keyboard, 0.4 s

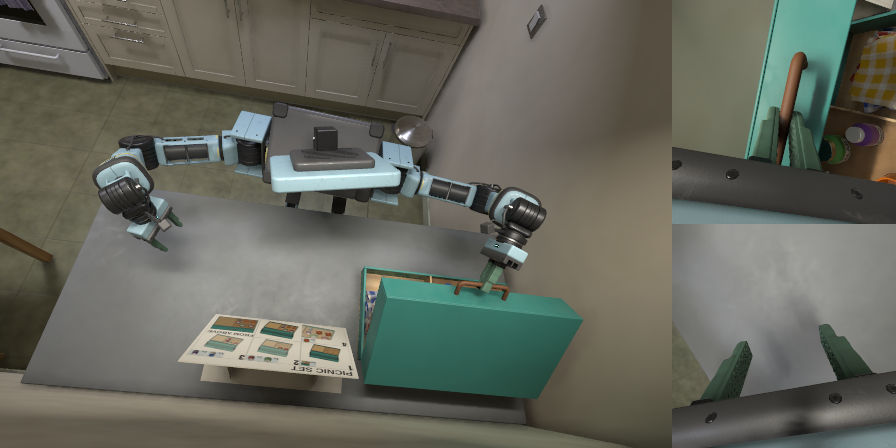R -360 927 376, 23 97 -6, -30 1 -95, 72. L 487 767 215, -40 50 -76, 5 84 53, 12. Base. Camera 1111, 12 90 43, 99 -13 0

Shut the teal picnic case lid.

L> d4 f31 w39 i2 x4
